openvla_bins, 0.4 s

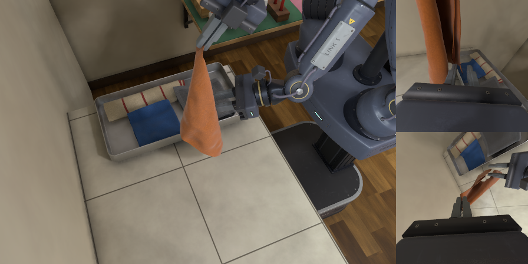R 12 -176 616, -52 51 69, 85 32 41, 2. L 32 -75 827, -94 16 31, 3 -85 52, 24. Base. Camera 874, -1 -53 -85

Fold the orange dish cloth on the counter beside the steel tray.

128 128 128 128 128 128 0 116 130 132 128 128 128 56 128 128 128
